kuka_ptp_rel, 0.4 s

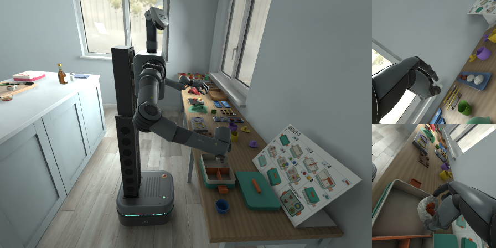R joints -10 71 -13 92 -68 47 89, 455 -362 83, 20 -4 -98, 40 92 5, 42, tips 16 7 123, 27 87 125, 6 44 69, -13 41 61. L joints -36 58 4 119 -8 4 42, 488 381 205, 67 -1 -74, -67 43 -61, 13, tips 17 -32 124, 25 -62 124, 6 -62 124, -13 -40 66. Torso joints 707. Base. Camera 124 -1113 669, 13 88 -46, 99 -10 8

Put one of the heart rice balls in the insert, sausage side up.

R: PTP_REL {A1 2.53, A2 -4.67, A3 -3.00, A4 -5.69, A5 0.72, A6 1.91, A7 -6.63}
R: GRIP(27.1)
L: PTP_REL {A1 -0.04, A2 -0.02, A3 0.03, A4 -0.04, A5 0.01, A6 0.08, A7 -0.01}
L: GRIP(13.1)
